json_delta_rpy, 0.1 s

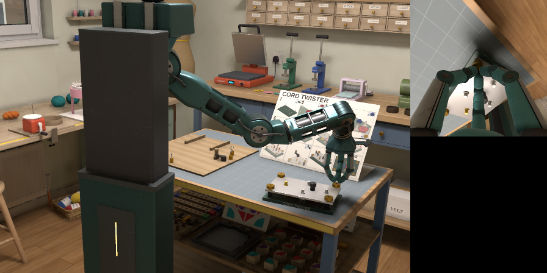R 401 -482 77, -1 0 -100, -100 0 1, 6, tips 0 -11 152, 10 6 153, -10 6 153. Base. Camera -1104 -643 651, 88 37 -29, 40 -92 2

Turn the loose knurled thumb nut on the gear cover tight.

{"arm": {"position": {"x": 0.2, "y": 0.3, "z": -4.9}, "rotation": {"roll": 0.1, "pitch": -0.2, "yaw": 5.6}}}
